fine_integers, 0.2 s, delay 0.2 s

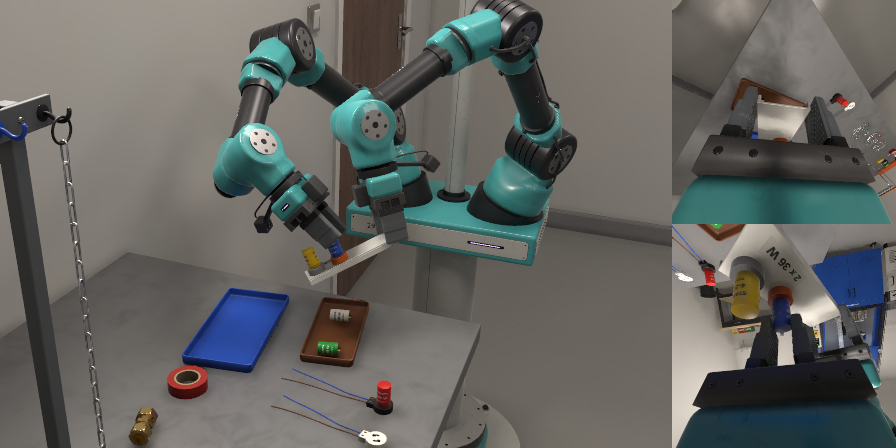R 757 -49 1038, -2 75 -66, -100 -3 0, 20. L 690 36 1030, 9 31 -95, 84 49 24, 60. Camera 1857 362 1574, -86 -32 -40, -35 94 2
75664,-4876,103751,-17442,16898,7932,1969,69019,3561,103007,-14767,-26442,-4882,5960

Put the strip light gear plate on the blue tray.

75886,-4869,103713,-14709,19553,8046,0,69033,3475,103127,-14833,-26546,-4904,4962
